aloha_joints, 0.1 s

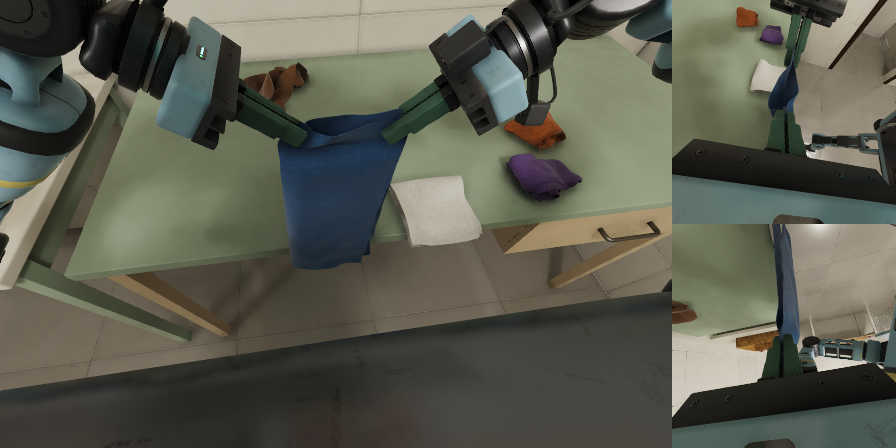R joints 143 58 -108 117 -42 47 -48, 446 -115 1061, 1 77 -63, -100 0 -2, 2. L joints 94 28 -45 114 94 -81 -11, 444 3 1073, -1 -75 -66, -100 0 1, 2. Torso joints 393. Base. Head -8 58. Camera 187 -9 1282, 52 -7 -85, -14 -99 0
[1.649, 0.482, -0.778, 1.990, 1.635, -1.408, -0.199, 0.02, 2.500, 1.008, -1.887, 2.048, -0.736, 0.816, -0.840, 0.02, 0.393, 0.000, 0.000, 0.000, -0.140, 1.014]

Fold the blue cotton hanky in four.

[1.670, 0.460, -0.782, 1.886, 1.642, -1.425, -0.272, 0.00, 2.489, 0.955, -1.895, 1.942, -0.692, 0.843, -0.906, 0.00, 0.393, 0.000, 0.000, 0.000, -0.139, 1.012]
